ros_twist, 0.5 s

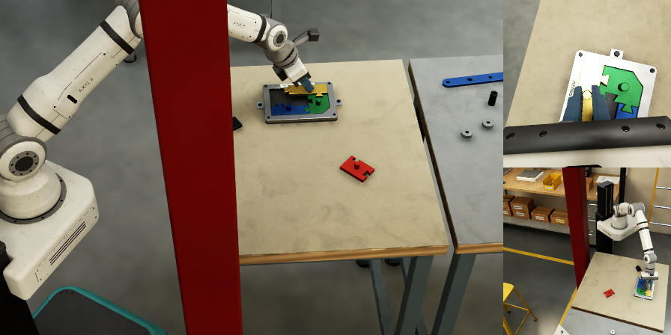R 725 -359 41, 37 -30 -88, -63 -78 0, 12. Base. Camera -724 -1061 1517, 57 35 -75, 50 -86 -2

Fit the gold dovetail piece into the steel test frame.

twist: {linear: {x: 0.001, y: -0.001, z: -0.017}, angular: {x: 0.00, y: 0.00, z: 0.00}}
gripper: {position: 0.000}
cmd_vel: {linear: {x: 0.000, y: 0.000}, angular: {z: 0.000}}
